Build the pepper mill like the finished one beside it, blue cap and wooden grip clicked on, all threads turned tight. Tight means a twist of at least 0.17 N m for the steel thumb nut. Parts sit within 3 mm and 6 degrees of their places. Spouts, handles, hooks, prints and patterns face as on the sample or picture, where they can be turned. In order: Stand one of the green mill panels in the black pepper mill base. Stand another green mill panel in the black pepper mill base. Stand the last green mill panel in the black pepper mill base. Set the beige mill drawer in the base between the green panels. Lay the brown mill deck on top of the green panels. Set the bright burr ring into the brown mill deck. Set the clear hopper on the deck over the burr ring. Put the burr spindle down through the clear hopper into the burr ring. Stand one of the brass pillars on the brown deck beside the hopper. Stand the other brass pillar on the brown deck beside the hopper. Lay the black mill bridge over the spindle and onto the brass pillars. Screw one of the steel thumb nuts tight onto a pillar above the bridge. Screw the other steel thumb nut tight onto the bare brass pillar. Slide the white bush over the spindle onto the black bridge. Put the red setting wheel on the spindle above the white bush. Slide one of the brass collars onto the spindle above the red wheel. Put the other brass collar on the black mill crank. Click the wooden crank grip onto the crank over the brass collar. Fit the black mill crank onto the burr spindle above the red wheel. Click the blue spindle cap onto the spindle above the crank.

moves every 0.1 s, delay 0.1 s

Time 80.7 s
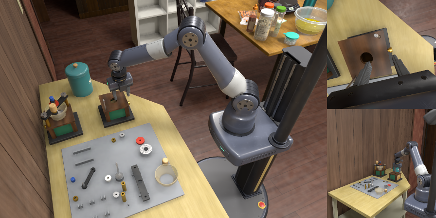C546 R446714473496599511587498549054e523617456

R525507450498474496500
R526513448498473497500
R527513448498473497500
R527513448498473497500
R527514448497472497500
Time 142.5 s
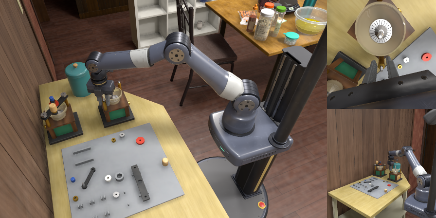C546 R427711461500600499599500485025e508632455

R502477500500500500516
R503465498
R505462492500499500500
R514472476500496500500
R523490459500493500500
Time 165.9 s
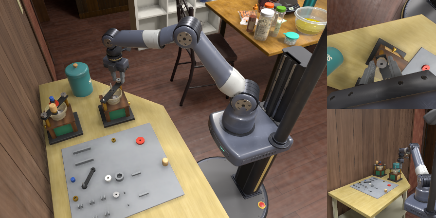C546 R440703492500600500598500481034e518623468

R501499500501443500500
R501499500501444500500
R501499500501443500500
R501499500500443500500
R501500499500443500500
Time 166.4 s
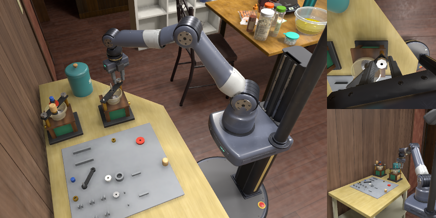C546 R440702492500600500564500577034e519623468

R501500500500444500500
R501499500501443500500
R501499500501444500500
R501499499501443500500
R501499500500444500500
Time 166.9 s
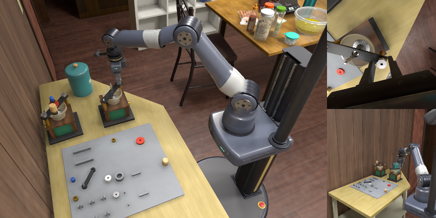C546 R440703492500600500465500594034e519623468

R501499500500444500500
R501499500501444500500
R501499500501444500500
R501499500500444500500
R501500500500443500500
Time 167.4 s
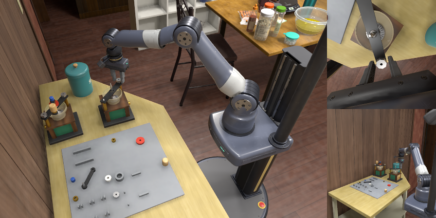C546 R440702492500600500401500517034e518623468

R501500500501443500500
R501499500501443500500
R501499500500447500466
R501499500500467500500
hold
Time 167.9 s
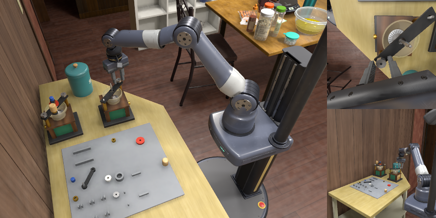C546 R440703492500600500427500431024e518624468

hold
R501499499500504500500
R501499499500523500500
R501499499500544501500
R501499499500555501500
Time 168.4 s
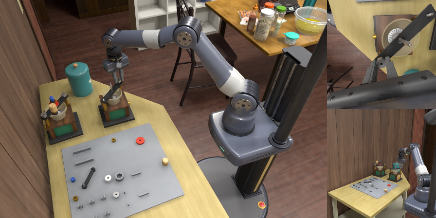C546 R440703493500600500409500457022e518623468

R501499499499557500500
R501499499499557501500
R500499499500556501500
R500499499499556501500
R500499499499557501500
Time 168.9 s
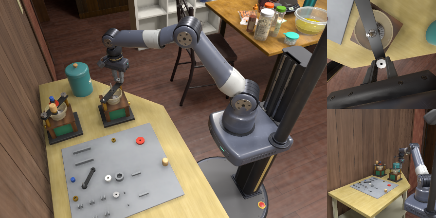C546 R441703493501600500418501558022e518623468

R500499499500557501500
R500499499500558501500
R500499499500557501500
R500499499500556501500
R500499500500557501500
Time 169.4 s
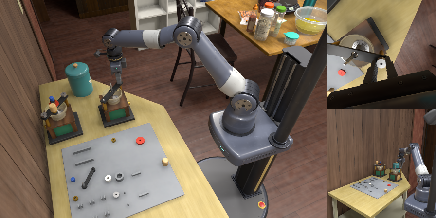C546 R441703492501600500510500599022e518623468

R500499500500557501500
R500499500500556501500
R500499500500557501500
R500499500500558501500
R500499500500557501500
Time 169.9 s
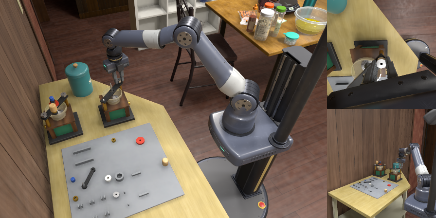C546 R441703492501600500592499540022e518623468

R500499500500557501500
R500499500500556501500
R500499500500556501500
R500499500500557501500
R501499500500557501500
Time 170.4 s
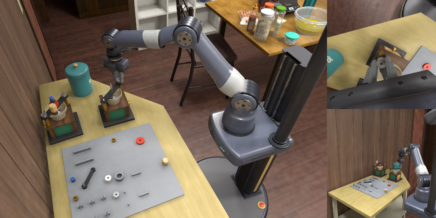C546 R440703492500600500580499439022e518623468

R501499500500556500500
R501499500500556500500
R501499500500553501500
R501499500500533500500
R501499500500512500500
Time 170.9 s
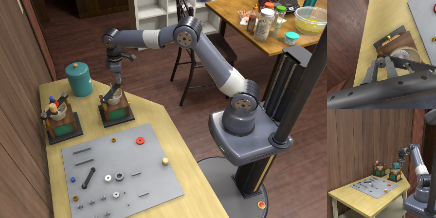C546 R440703492501600500501500400022e518624468

hold
hold
R501499500500500500512
hold
hold
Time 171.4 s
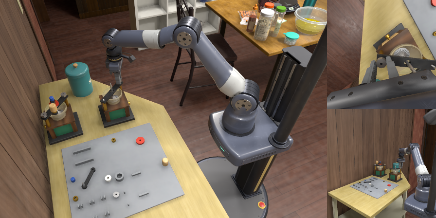C546 R440703492501600500499500400034e518624468

hold
R501500500500496500500
R501500500500476500500
R501499500500456500500
R501499499501446501500
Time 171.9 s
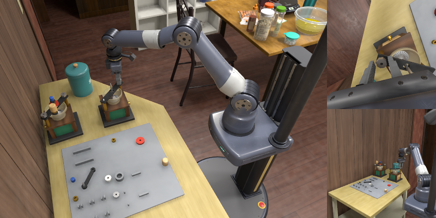C546 R440703492501600500533500406034e518624468

R501499499501444501500
R501499500500444500500
R501499500500443500500
R501500500500443500500
R501499500501444500500
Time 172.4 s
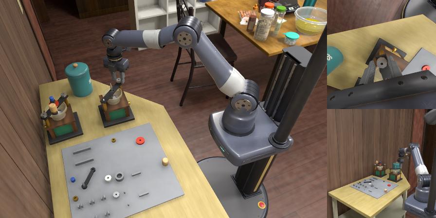C546 R440703492500600500598500481034e519623468

R501499500501443500500
R501499500500444500500
R501499500500444500500
R501499500501442500500
R501499500501444500500
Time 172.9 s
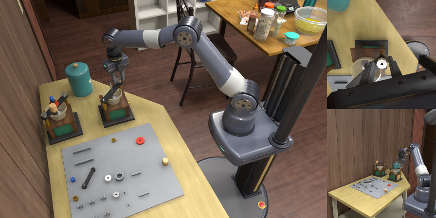C546 R440703492500600500564500576034e519623468

R501500500500443500500
R501500500500443500500
R501499500501443500500
R501499500501444500500
R501499499500444500500
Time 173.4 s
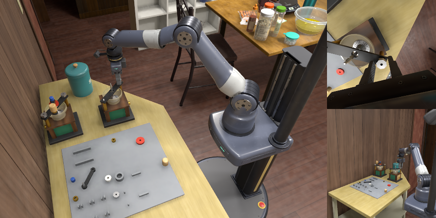C546 R440703492500600500465500594034e518623468

R501499500500442500500
R501499500501443500500
R501500500501444500500
R501500500501443500500
R501499500500443500500
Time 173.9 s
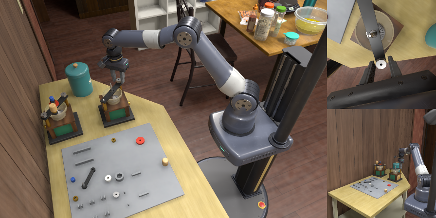C546 R440703492500600500401500515034e518624468

R501499500500443500500
R501499500501443500500
R501499500501448500466
R501499499500467500500
hold
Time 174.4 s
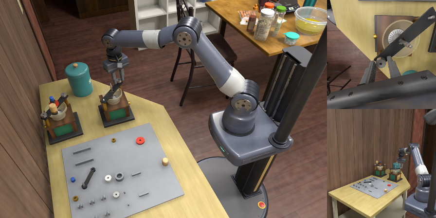C546 R440703493501600500428501431023e518624468

hold
R501500499500504500500
R501500499500523501500
R501500499499545501500
R500500499499555501500
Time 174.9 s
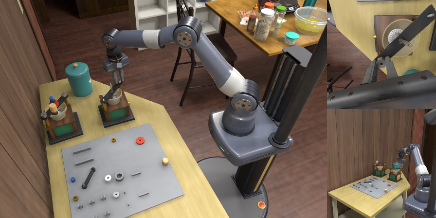C546 R440703493501600500410501456022e518624468

R500500499500558501500
R500500499499558501500
R500500499499558501500
R500500499500558501500
R500500499500556501500
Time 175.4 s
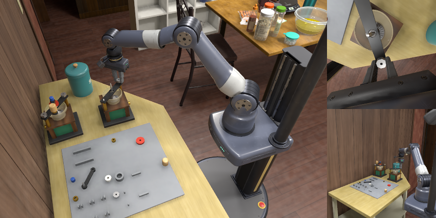C546 R441703493501600500418501557022e518624468

R500500499500557501500
R500500499500557501500
R500500499500557501500
R499500500500557501500
R499500500500557501500
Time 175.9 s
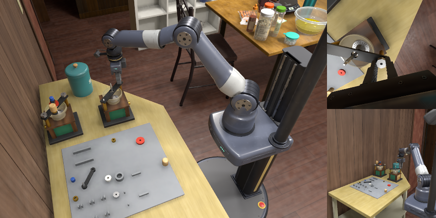C546 R441703492501600500511500599022e518624468

R499500500500556501500
R500500500500557501500
R500500500500557501500
R500500500500557501500
R500500500500557501500
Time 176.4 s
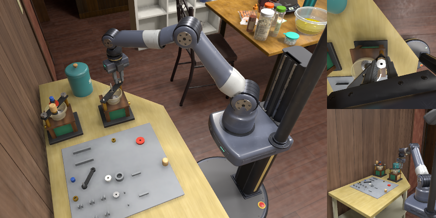C546 R441703492501600500596500529022e518624468

R500500500500557501500
R500500500500557501500
R500500500500557501500
R500500500500557501500
R500500500500557500500
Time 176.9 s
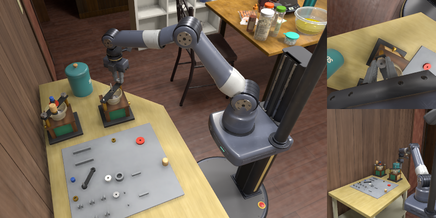C546 R440703492500600500579500439022e518624468

R500500500500556500500
R500500500500557500500
R501500500500553500500
R501500500500533500500
R501500500500512500500
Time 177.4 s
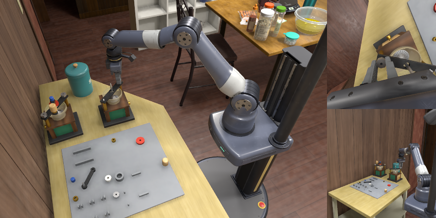C546 R440703492500600500501500400022e518624468

hold
hold
R501500500500499500512
hold
hold
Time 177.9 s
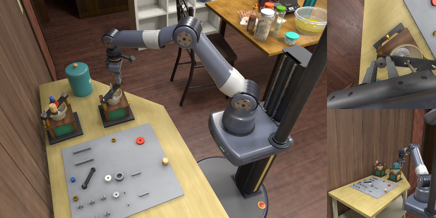C546 R440703492501600500499500400033e518624468

hold
R501499500500496500500
R501499500500477500500
R501499500500456500500
R501499499500446501500
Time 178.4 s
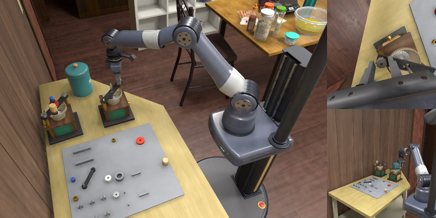C546 R440703492501600500532500405034e518624468

R501499499500444501500
R501499500501443500500
R501499500501443500500
R501499500500444500500
R501499500500443500500
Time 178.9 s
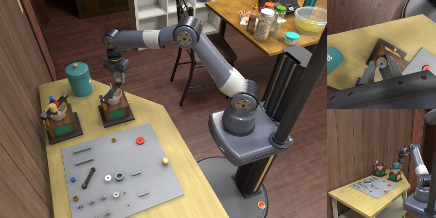C546 R440703492500600500600500492034e518623468

R501499500500444500500
R501499500501444500500
R501499500501444500500
R501499500500443500500
R501500500500443500500
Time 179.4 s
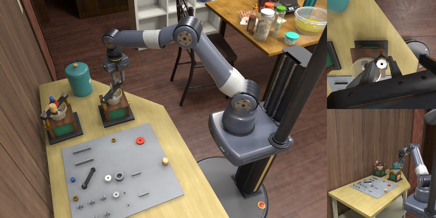C546 R440703492500600500564500577034e518623468

R501500500500444500500
R501499499501443500500
R501499500501443500500
R501499500500443500500
R501499500500444500500
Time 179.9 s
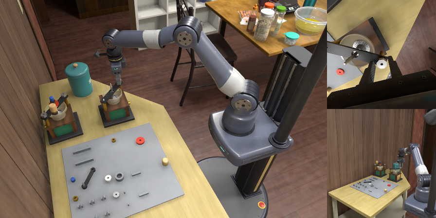C546 R440703492500600500465500594034e518623468

R501499500501444500500
R501499500501443500500
R501500500500442500500
R501500500500443500500
R501499500501443500500
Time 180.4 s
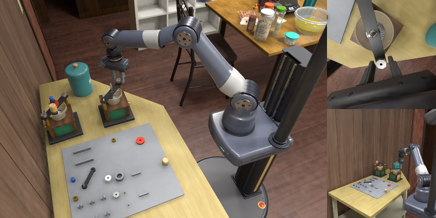C546 R440703492500600499401500516034e518624468

R501499500501443500500
R501499500500443500500
R501499500500447500466
R501499500500467500500
R501500499500488500500
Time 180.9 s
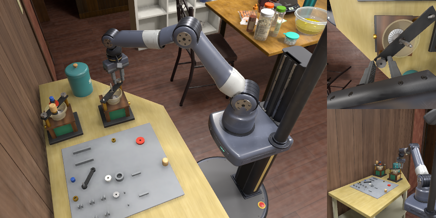C546 R440703492501600500427500432024e518624468

hold
R501500499500504501500
R501500499500523501500
R501500499500544500500
R501500499500555501500
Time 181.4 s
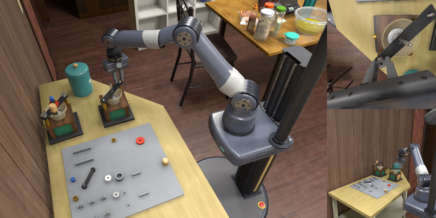C546 R440703493501600500410501457022e518624468

R500500499500558501500
R500500499500558501500
R500500499500557501500
R500500499500557501500
R500500499500557501500
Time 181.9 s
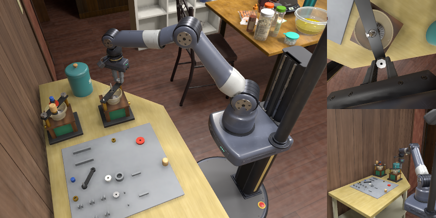C546 R441703493501600500418501557022e518624468

R500500499500558501500
R500500499500557501500
R500500499500558501500
R499500499500557501500
R499500500500557501500
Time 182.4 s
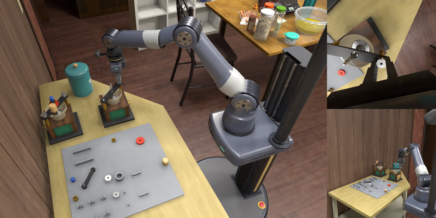C546 R441703492501600500510500600022e518624468

R499500500500558501500
R499500500500557501500
R500500500500557501500
R500500500500557501500
R500500500500557501500
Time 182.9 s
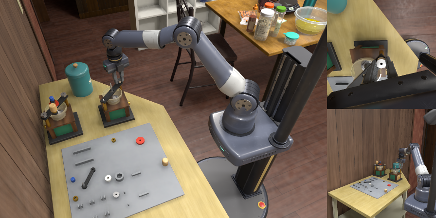C546 R441703492501600500592499540022e518624468

R500500500500557501500
R500500500500557501500
R500500500500557501500
R500500500500557501500
R500500500500557501500
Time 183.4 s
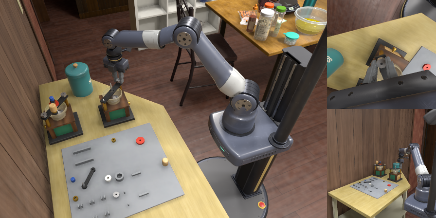C546 R440703492501600500580499439022e518624468

R501500500500556501500
R501500500500557501500
R501500500500553501500
R501500500500533501500
R501500500500512500500
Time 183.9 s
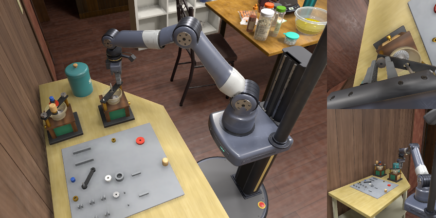C546 R440703492501600500501500400022e518624468

hold
hold
R501500500500500501512
hold
hold
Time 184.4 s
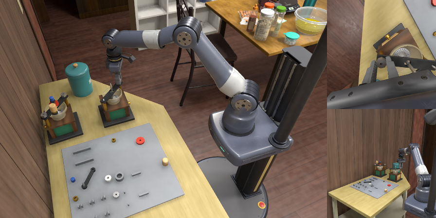C546 R440703492500600500499500400033e518624468

hold
R501499500500496500500
R501499500500477500500
R501499500501456500500
R501499500501446500500
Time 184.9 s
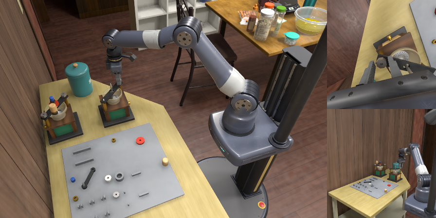C546 R440703493500600500532500405034e518623468

R501499499500443500500
R501499500500443500500
R501499500500443500500
R501499500501443500500
R501499500501443500500
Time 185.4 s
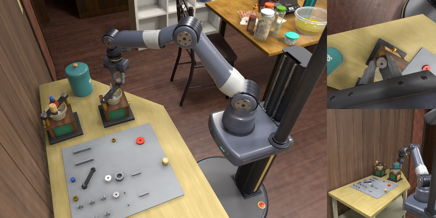C546 R440703492500600500598500482034e518623468

R501499500500444500500
R501500500500443500500
R501500500500443500500
R501499499500443500500
R501499500501444500500
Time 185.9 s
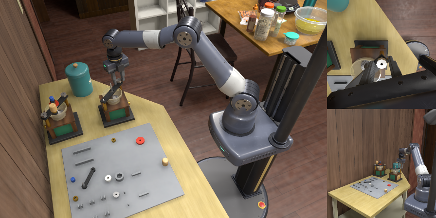C546 R440703492500600500564500577034e518623468

R501499500501444500500
R501499500500443500500
R501499500500442500500
R501500500501443500500
R501499500501443500500
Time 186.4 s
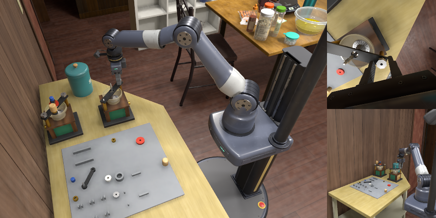C546 R440703492500600500465500594034e518623468

R501499499500443500500
R501499500500443500500
R501500500501443500500
R501499500501444500500
R501499500500444500500
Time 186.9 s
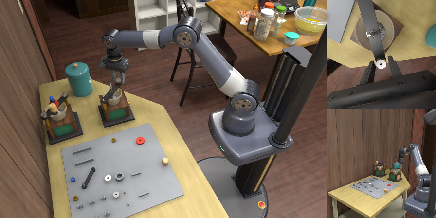C546 R440703492500600500401500516034e518624468

R501499500500443500500
R501500500500444500500
R501499499501446500466
R501499500501467500500
R501499500500488500500
